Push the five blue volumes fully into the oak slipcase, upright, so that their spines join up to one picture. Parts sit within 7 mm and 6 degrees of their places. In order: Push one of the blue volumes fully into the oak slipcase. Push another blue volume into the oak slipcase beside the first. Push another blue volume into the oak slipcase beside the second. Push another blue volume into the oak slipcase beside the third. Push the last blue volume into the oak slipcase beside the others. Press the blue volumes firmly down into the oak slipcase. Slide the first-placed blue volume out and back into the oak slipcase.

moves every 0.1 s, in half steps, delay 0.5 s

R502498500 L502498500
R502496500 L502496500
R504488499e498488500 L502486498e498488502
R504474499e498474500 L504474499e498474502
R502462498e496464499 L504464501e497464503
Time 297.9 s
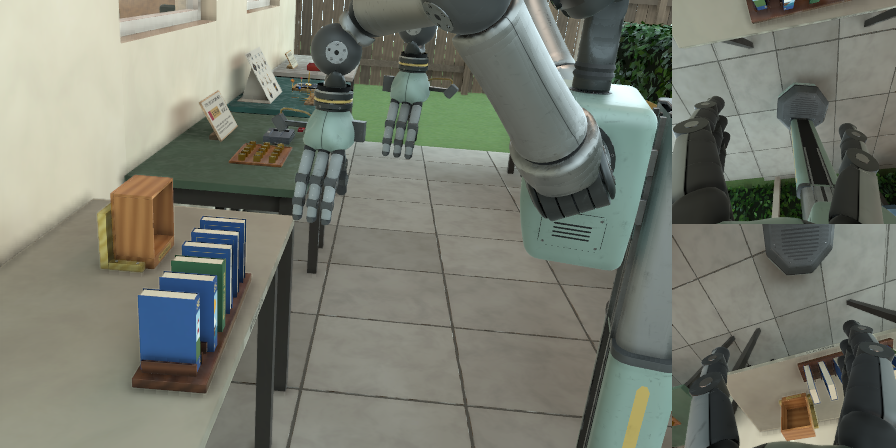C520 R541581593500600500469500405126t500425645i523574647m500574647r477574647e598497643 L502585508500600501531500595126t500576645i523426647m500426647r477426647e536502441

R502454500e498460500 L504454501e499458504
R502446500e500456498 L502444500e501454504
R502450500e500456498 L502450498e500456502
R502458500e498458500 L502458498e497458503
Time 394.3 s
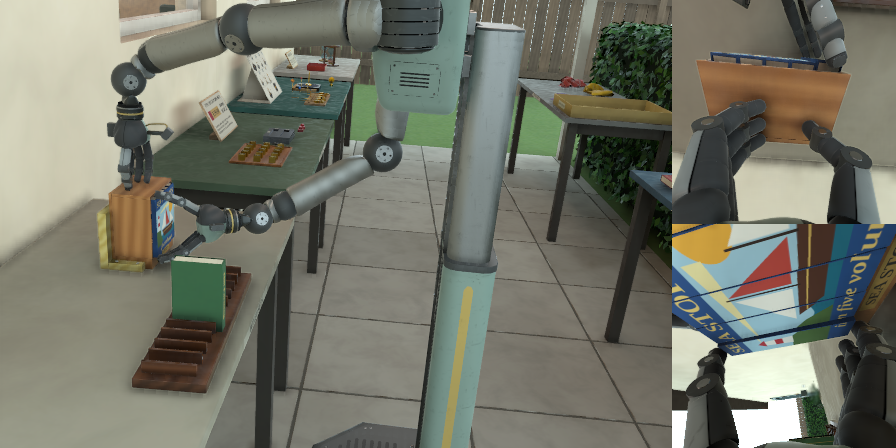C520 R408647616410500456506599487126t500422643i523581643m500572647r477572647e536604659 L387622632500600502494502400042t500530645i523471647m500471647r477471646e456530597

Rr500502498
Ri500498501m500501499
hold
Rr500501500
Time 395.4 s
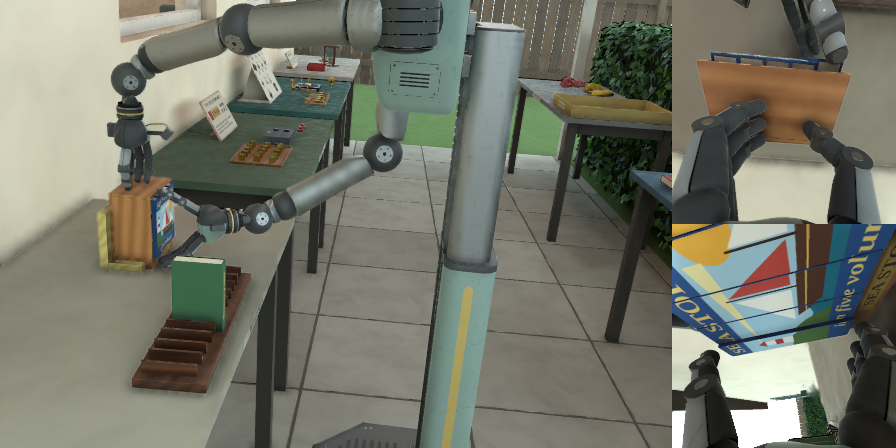C520 R408647616410500456506599487126t500415640i523583641m500583642r477583641e536604659 L387622632500600502494502400042t500531645i523471647m500471647r477471646e456530597

R498498500t500510504m500497501r500497501
Rt500521507i500489504m500492502r500492502 Li500499501
R498498500t500532508i500483506m500487504r500487504 Lt500499501
Ri500482507
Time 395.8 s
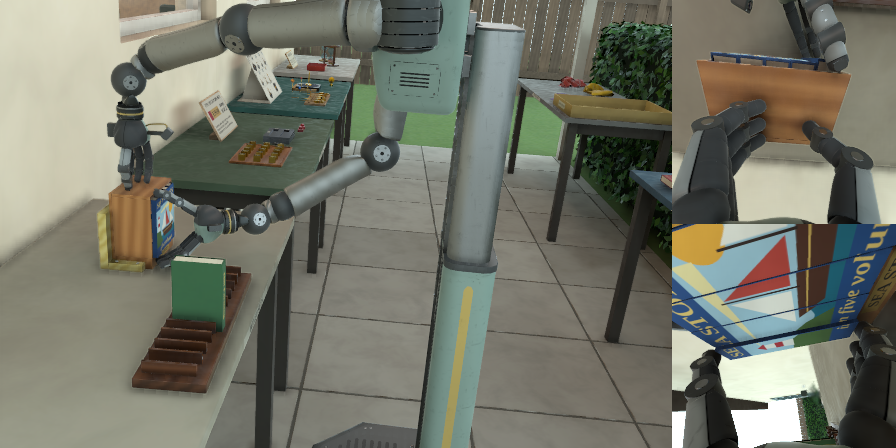C520 R406647615410500455506599487126t500418641i523581642m500581642r477581642e534604660 L387622632500600502494502400042t500531645i523471647m500471647r477471646e456530597

Rt500533507i500474509m500487504r500486504
Ri500470510m500490503r500490503 L506512499502500498500
Ri500467511m500491503r500491503
Rt500525505i500472510m500497501r500497501 Li500498500
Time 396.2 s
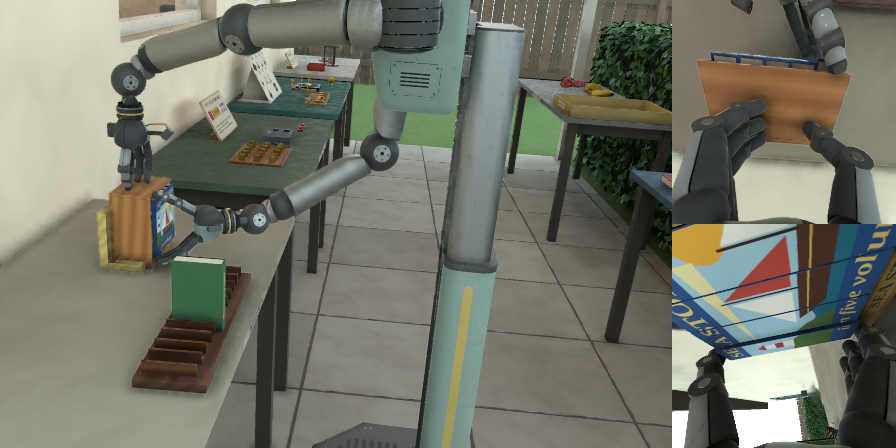C520 R406647615410499456505599487126t500424644i523581642m500572646r477572646e534604661 L387622632500600502494502400042t500531645i523471647m500471647r477471646e456530597

R500504498t500522505i500474509m500501500r500501500
R507504497t500520505i500471510m500503500r500503500
R515504497t500518504i500475509m500504499r500504499
R524504495t500516504i500476509m500504499r500504499
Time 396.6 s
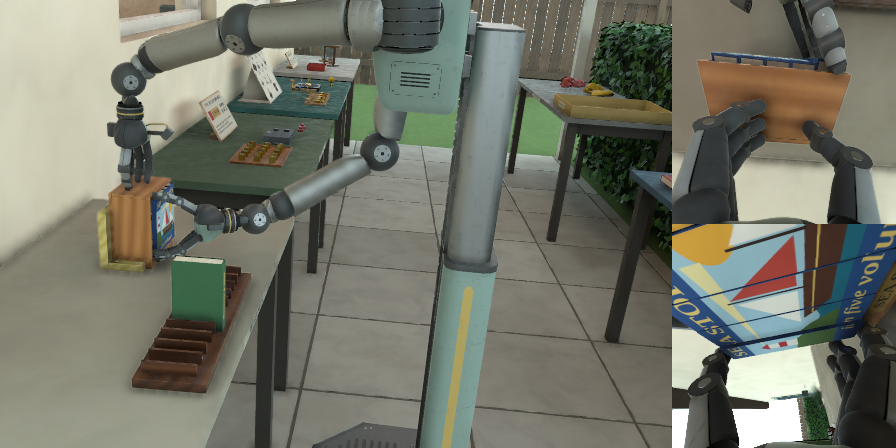C520 R407646615410498456504599487114t500428646i523583642m500559650r477559650e534604661 L387622632500600502493502400042t500531645i523471647m500471647r477471646e456530597

R530504494t500516504i500475509 Li500499500
R528504496t500514504i500477508m500503499r500503499
R521504497t500513504i500478508m500503499r500503499
R521502499t500512504i500479508m500503499r500503499
